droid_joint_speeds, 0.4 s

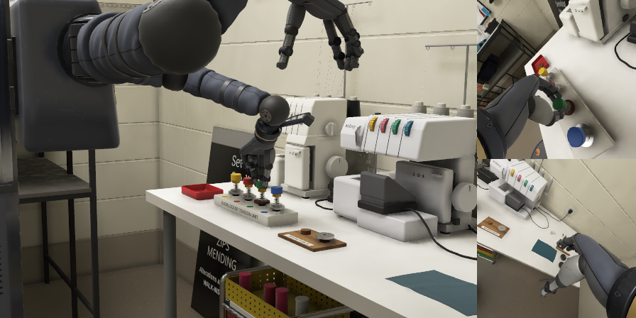R joints 92 91 -52 129 92 -92 39, 380 -363 1138, 0 0 -100, 100 0 0, 96, tips 15 -12 123, 21 106 124, 4 106 125, -13 107 122, -28 104 102. L joints 82 21 -102 81 65 -106 147, 565 179 831, 0 0 -100, -7 -100 0, 22, tips 14 -28 124, 23 -65 125, 6 -65 125, -10 -43 56, -22 -42 51. Torso joints 657. Base. Camera -169 -1252 1134, 42 90 -15, 91 -42 1

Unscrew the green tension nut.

[0.00, 0.00, 0.00, 0.01, 0.00, 0.00, 0.00, 0.00, 0.000, 0.000, 0.000, 0.000, 0.000, 0.000, 0.000, 0.000, 0.000, 0.000, 0.000, 0.000, 0.000, 0.000, 0.000, 0.09, 0.20, -0.16, 0.43, -0.32, 0.32, -0.52, 0.69, -0.005, 0.030, 0.005, 0.001, -0.017, 0.002, 0.000, -0.019, 0.004, 0.000, 0.000, 0.000, 0.000, 0.000, 0.000, 0.001, 0.000, 0.000, 0.000]
